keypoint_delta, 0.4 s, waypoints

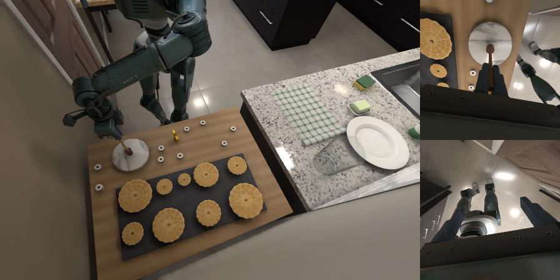R -488 394 797, 0 100 0, -88 0 47, 110. L -281 581 325, -1 100 0, -21 0 98, 7. Base. Camera 758, 6 88 48, 100 -7 0

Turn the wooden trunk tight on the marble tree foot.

R500500500 L500501500513500492487500507 B500500500
